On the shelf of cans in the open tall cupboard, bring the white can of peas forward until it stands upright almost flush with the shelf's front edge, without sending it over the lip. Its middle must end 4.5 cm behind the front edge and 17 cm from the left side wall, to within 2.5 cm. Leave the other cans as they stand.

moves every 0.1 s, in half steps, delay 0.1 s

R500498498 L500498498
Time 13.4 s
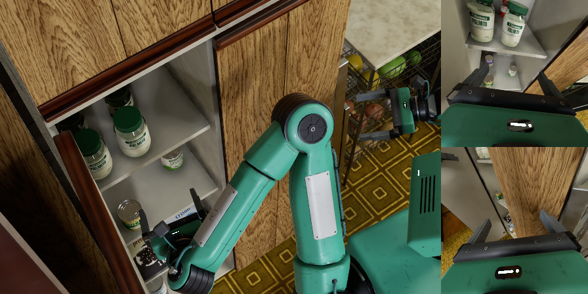C560 R568846466404528505505502600110e683899468 L453820398472532590593488534110e524760408

R500500498 L500502498
R502506498e500508500 L502508498e500510502
R502516498e500518500 L502516498e502518502
R500524498e498526500 L500522498e502528502
R500530498e498532502 L500530498e500534502
R500536498e500538500 L499538496e500540502
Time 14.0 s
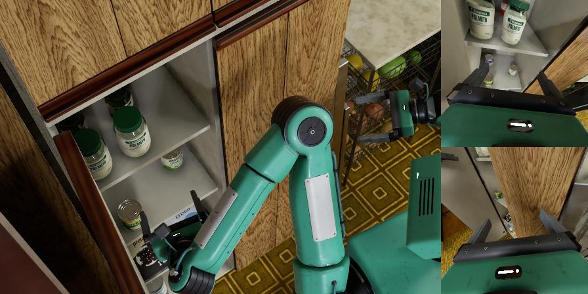C560 R568849466404528505505502600110e683902468 L453823398472532590593488534110e524764408

R502544498e502544498 L501544496e496544503
R502550498e504550491 L502550498e493548504
R500548498e503546493 L500548498e495546503
R500542498e500542500 L500542498e498544502
R500538498e498540502 L500538498e502542502
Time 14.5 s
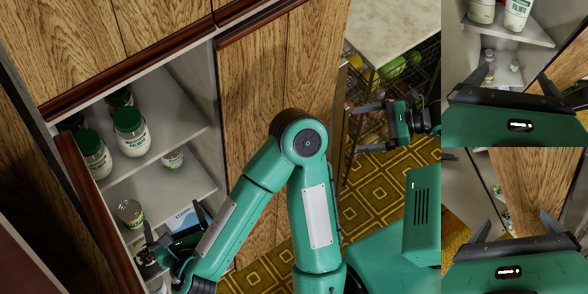C560 R568862466404528505505502600110e684914466 L453836398472532590593488534110e523775409

R502538498e498542500 L502540498e502542502
R500540498e500542498 L502540498e500544502
R500540498e500542500 L500538498e500544502
R500540498e500542500 L500540498e500542502
R502538498e500540500 L502540498e500542502
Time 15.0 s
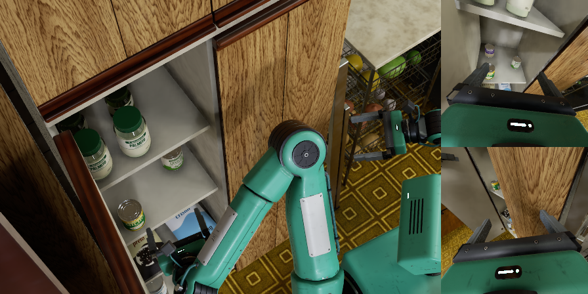C560 R568873466404528505505502600110e684925466 L453847398472532590593488534110e523786409

R502536498e500540500 L501538496e500542502
R500536498e498540502 L500536498e502542502
R500540498e500542500 L500540498e500542502
R500542498e500542498 L500542498e500544502
R500540500e500542500 L500540498e500544502
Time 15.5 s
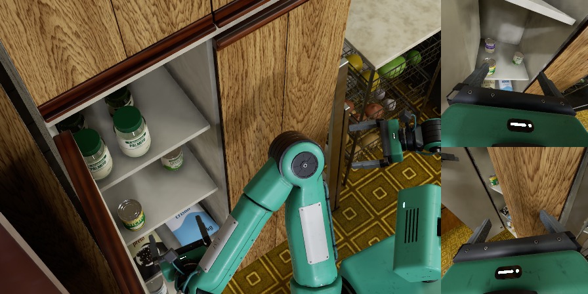C560 R568884466404528505505502600110e684936467 L453858398472532590593488534110e523797409

R500536498e498540502 L500536498e502542502
R502540498e500542500 L502540498e500542502
R502540498e500542500 L502540498e500542502
R500540498e500542500 L500542498e500544502
R500538498e498540502 L500538498e502542502
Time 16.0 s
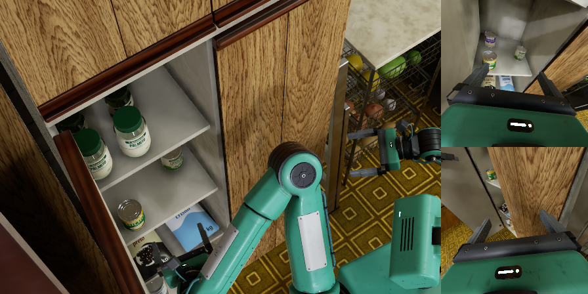C560 R568895466404528505505502600110e684947466 L453869398472532590593488534110e523808409

R500538498e498542500 L500538498e502542502
R502538500e500542500 L502538498e500542502
R500538500e500540500 L502540498e500542502
R500542498e500542500 L500542498e498544502
R500540498e500542500 L500540498e500544502
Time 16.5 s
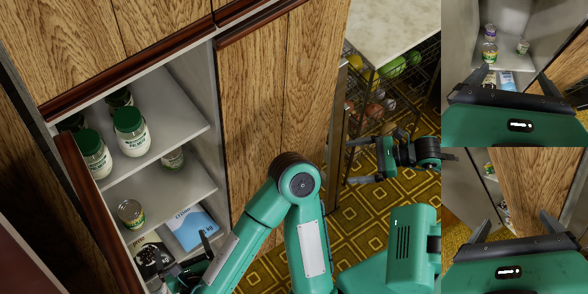C560 R568906466404528505505502600110e684958467 L453880398472532590593488534110e523819409

R502540498e500542500 L500540498e500544502
R502540498e500542500 L502540498e500542502
R500540498e500542500 L502540498e500542502
R500538498e498540502 L500538498e502542502
R500532498e495538507 L500532498e506542501
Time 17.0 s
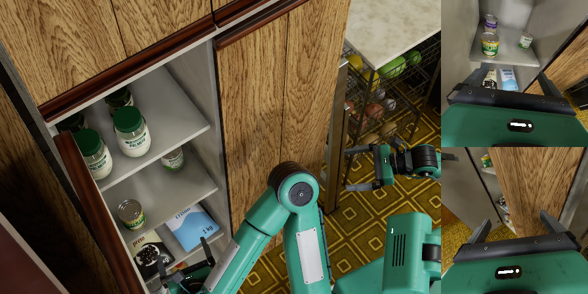C560 R568917466404528505505502600110e684969467 L453891398472532590593488534110e523830409

R500524498e492532510 L500526498e510538500
R500514500e495522505 L500516498e506524501
R502508500e500512500 L502508498e500512502
L502504498e498504502
hold
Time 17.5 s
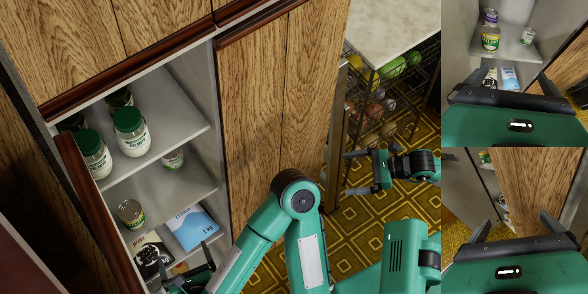C560 R568923466404528505505502600110e683976468 L453897398472532590593488534110e524838408

R500500498
hold
hold
L497492527498506502474e524488489
L494484560495514507500e546476474
L491478586494520509500e550468465
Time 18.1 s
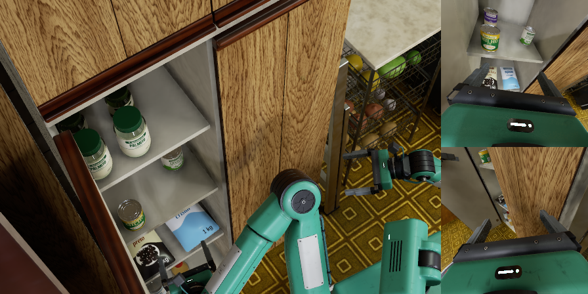C560 R568923466404528505505502600110e683976468 L453897400473532591594488532100e526837407

L487476597492524510500e539476472
L485478603490526510500e522484477
L483484608489526508500e505498497
L481490606489526506500e488514521
L479496606489528504500e476526533
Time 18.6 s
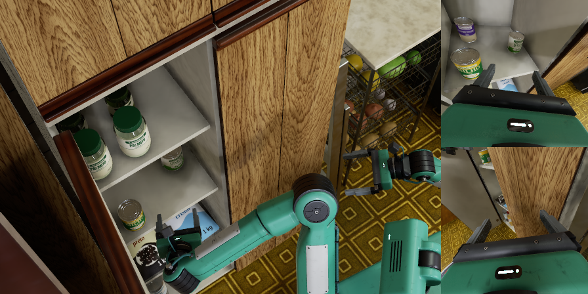C560 R568923466404528505505502600110e683976468 L449892426490539592599498511084e534832401

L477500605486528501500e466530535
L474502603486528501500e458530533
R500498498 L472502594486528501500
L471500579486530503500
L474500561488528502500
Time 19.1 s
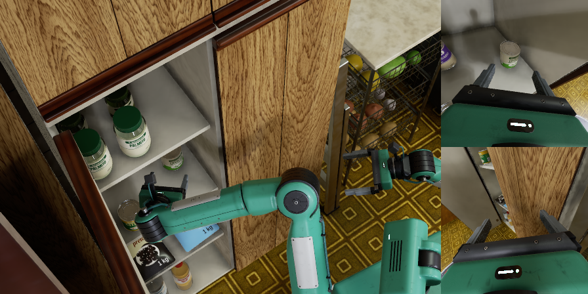C560 R568923466404528505506502600110e683976468 L443892453513551585599500485084e524839409

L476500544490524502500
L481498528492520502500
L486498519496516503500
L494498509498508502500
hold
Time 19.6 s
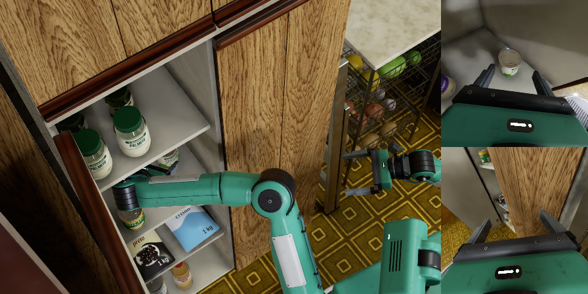C560 R568923466404528505506502600110e683976468 L437892465529558576593500464084e511845412

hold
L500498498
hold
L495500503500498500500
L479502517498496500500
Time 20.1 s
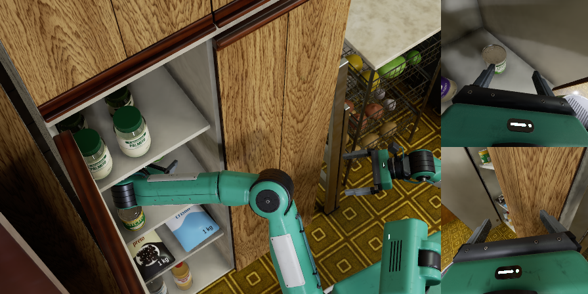C560 R568923466404528505505502600110e683976468 L437892466530559575593500463084e511845412

L462508532494492501500
L455520548491490504500
L462532555491492504500
L486544552491496504500
L505552544493498504500
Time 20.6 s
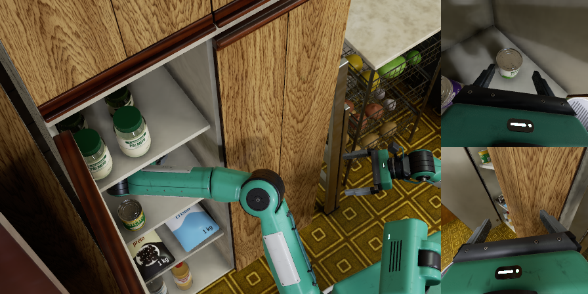C560 R568923466404528505506502600110e683976468 L428896476524564573595500469084e505852416

L514546538495498503500
L513536532496500503500
L509524525496500501500
L508516519496500501500
hold
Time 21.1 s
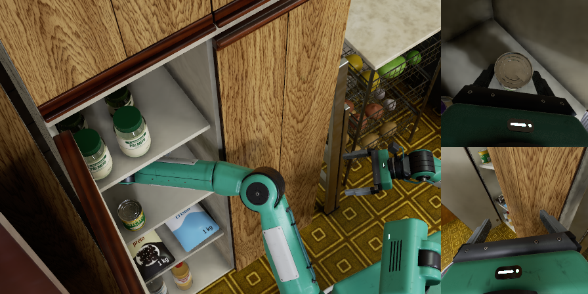C560 R568923466404528505505502600110e683976468 L430908486522569569595500470084e506859422

hold
L500498498
hold
L500498498500500500460
L502498498500500500460
L502498498500500500460
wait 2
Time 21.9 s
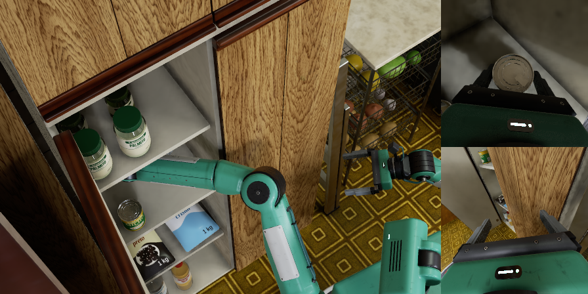C560 R568923466404528505505502600110e683976468 L431909487522569569595500470084e507860423

L500498498502500500460
L500498498502500500490
L500498498500500500490
L500496498500500500490
L500490498
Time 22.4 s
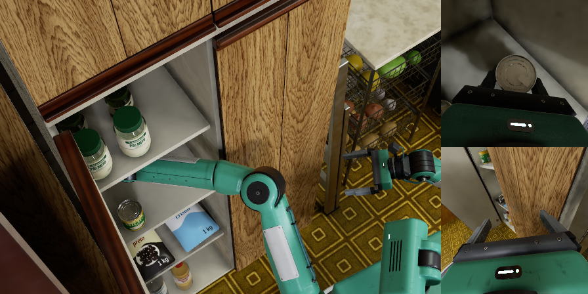C560 R568923466404528505505502600110e683976468 L431909487522569569595500470065e506860423

L502482498
L503478493
L502480489
L502488491
hold
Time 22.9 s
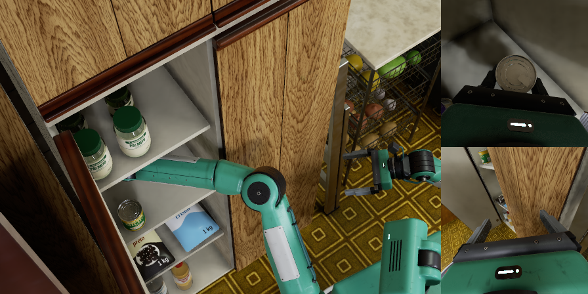C560 R568923466404528505505502600110e683976468 L431906486522569569595500470065e507858422

hold
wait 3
L501496496
L501494496
hold
hold
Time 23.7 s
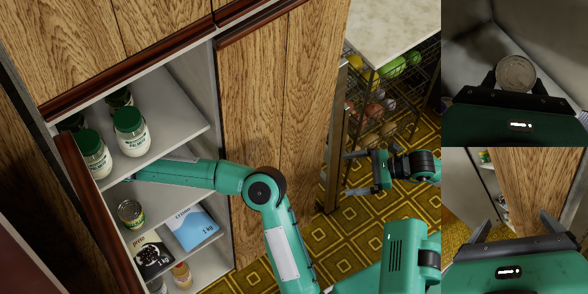C560 R568923466404528505505502600110e683976468 L431905486522569569595500470065e507858422

hold
Le495494495
Le491486486
L499496496e490480480
L501496496500498502500e490478480
